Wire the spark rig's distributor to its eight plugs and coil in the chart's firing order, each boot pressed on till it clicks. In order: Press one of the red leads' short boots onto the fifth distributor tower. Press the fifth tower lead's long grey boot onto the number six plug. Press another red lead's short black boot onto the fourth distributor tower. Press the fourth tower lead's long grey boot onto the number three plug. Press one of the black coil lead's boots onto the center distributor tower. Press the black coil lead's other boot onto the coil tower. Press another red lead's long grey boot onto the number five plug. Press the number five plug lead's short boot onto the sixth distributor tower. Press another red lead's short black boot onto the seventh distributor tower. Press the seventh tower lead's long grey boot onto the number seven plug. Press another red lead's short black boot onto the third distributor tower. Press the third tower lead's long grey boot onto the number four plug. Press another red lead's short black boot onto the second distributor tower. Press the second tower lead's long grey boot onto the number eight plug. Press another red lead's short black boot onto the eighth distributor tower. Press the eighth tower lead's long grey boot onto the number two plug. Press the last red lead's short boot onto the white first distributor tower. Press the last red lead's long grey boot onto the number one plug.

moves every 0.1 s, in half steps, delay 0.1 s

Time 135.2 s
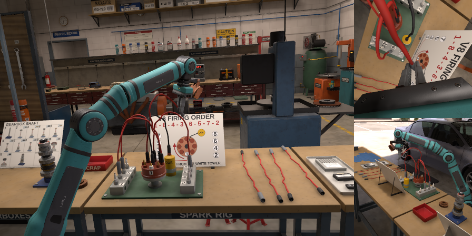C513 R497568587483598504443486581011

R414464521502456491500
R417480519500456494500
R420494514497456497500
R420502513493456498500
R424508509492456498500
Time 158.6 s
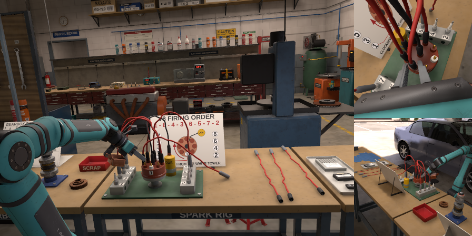C513 R452617549558575532549500413025

R485478490
R475466484
R469458478
R470452467499506502500
R479454456498514503500
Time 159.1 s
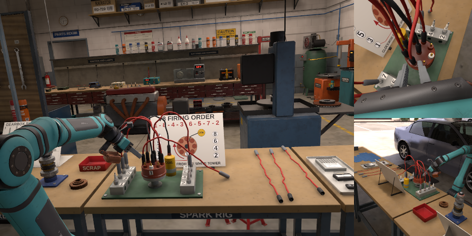C513 R447611546558575532548500412025

R496464444496526507500
R514474433497536510513
R529484432497542512500
R537490433498544512500
R539494437496544511500
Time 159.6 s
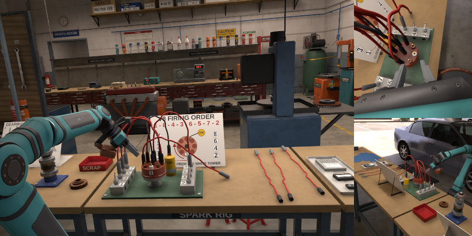C513 R449604532558579517527501404038

R541494440497544512500
R542492446498544512500
R541490450501546512500
R539488453502546510500
R540484456500546510500
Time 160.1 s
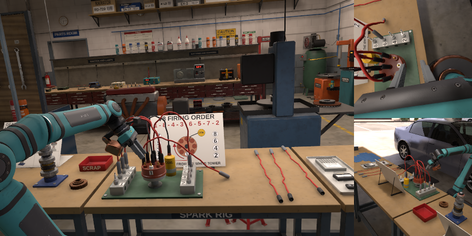C513 R458602520553585497492502400038

R540482459501544510500
R540482462502544512500
R539482465503544512500
R537484467503544509500
R537486470506544508500
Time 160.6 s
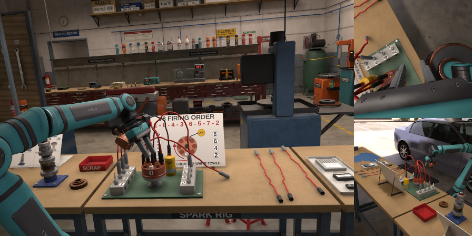C513 R467599511541590483459501409038

R539488470506544508500
R538488473507544508500
R538490474506544508500
R538492477506544508500
R538494482507544507500
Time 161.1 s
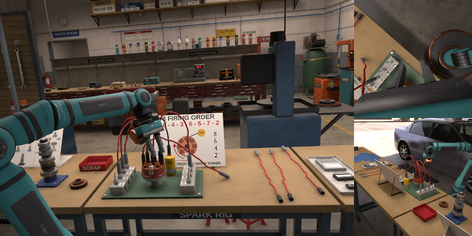C513 R476597505527593475430501429038

R538496486509544505500
R536498491509544505500
R537500497509544504500
R537500501509544505500
R537502508509544505500
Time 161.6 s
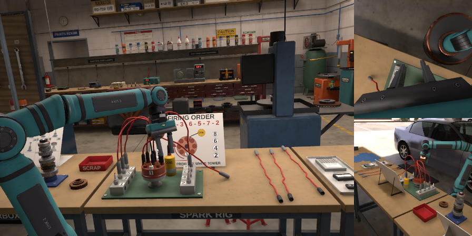C513 R484596503514596475410502457038

R536504511507542503500
R537504515508542501500
R538506519510544501500
R539506520510544500500
R540508521510544501500
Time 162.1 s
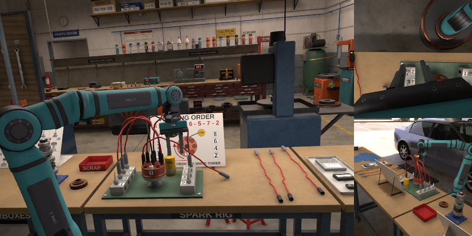C513 R493598507503598479400501491038

R539506522510544501500
R540506523510544500500
R542506523510544497500
R542506524510544496500
R544506523509542496500
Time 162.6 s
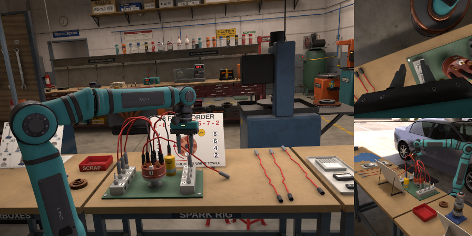C513 R503600512497599487403501526038

R545506524509542495500
R545506523509544495500
R547508525509544496500
R548510524509544495500
R550508525508544495500
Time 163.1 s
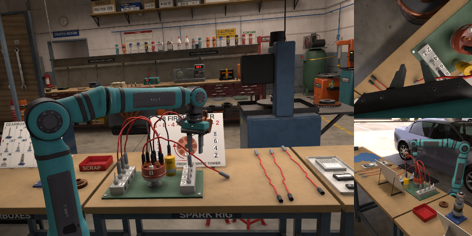C513 R514602518497600495418500557038

R549508525508544491500
R548508525508542491500
R547510524507542490500
R547508522505544491500
R546506522506544492500
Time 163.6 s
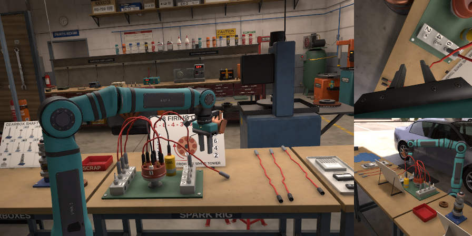C513 R525604524502600501442500582038

R546506521505544492500
R542504519505544491500
R543504518503544488500
R540508517502542488500
R539514516503540489500
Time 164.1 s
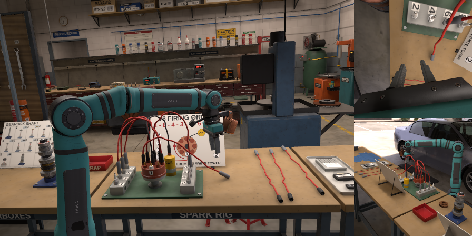C513 R536606529509600502475500597038

R532520513502536490500
R527526510501532492500
R517534508501522494500
R510538505500514496500
R504526502
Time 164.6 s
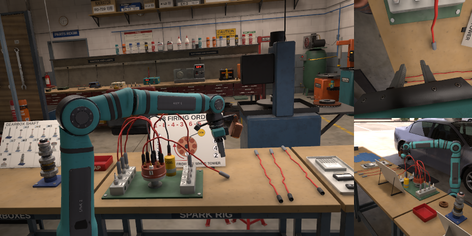C513 R543612531515599500499500600038

R500512500
hold
R496498498500500500500
hold
R498496504
R502500522504496498500
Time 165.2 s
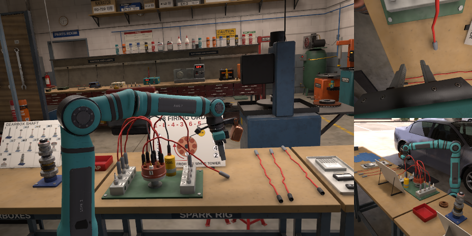C513 R543615532516599500501500600038

R504506546508492496500
R508522570512488494500
R509540584514486494500
R509566586514486494500
R508586579514488495500
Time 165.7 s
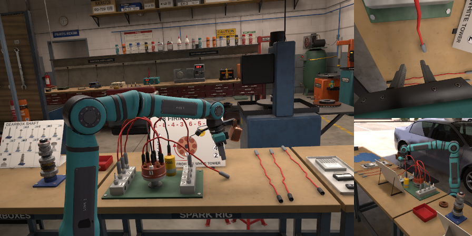C513 R545621545518598508493493600038

R505594559512492497500
R502588540508494497500
R500576522506496499500
R499560512
R500546504
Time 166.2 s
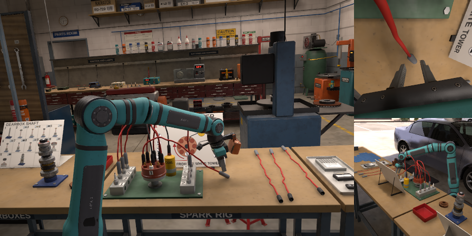C513 R547640556520597516487487598038

R500534502
R498520500
hold
hold
R498496498500500498462
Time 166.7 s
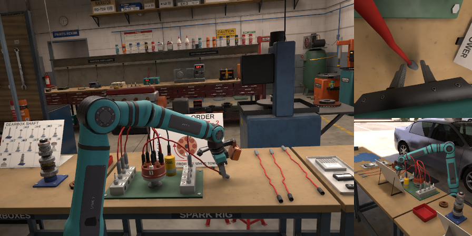C513 R547647557520597516487486598038

hold
hold
hold
hold
hold
R498478498500500502500
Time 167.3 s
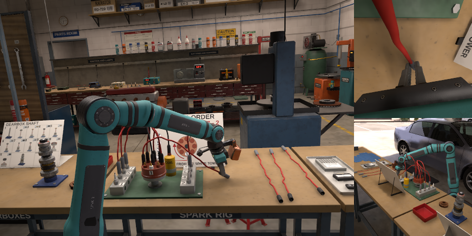C513 R547647556520597516487486598011

R499458496499502504500
R498442484498504512500
R495440473496508520500
R494446463495512530500
R488456459495514536500
